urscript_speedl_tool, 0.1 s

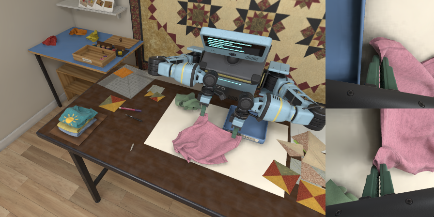R 212 816 846, -11 97 -21, -35 -23 -91, 5. L 364 860 724, -10 98 -18, -49 -21 -85, 4. Base. Camera 900, -1 68 74, 100 1 0

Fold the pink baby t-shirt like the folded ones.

speedl(in_tool([0.000, 0.000, 0.000, 0.00, 0.00, 0.00]), a=5) # right
rq_move(240) # right
speedl(in_tool([0.000, 0.000, 0.000, 0.00, 0.00, 0.00]), a=5) # left
rq_move(240) # left
set_base([0.000, 0.000, 0.00])
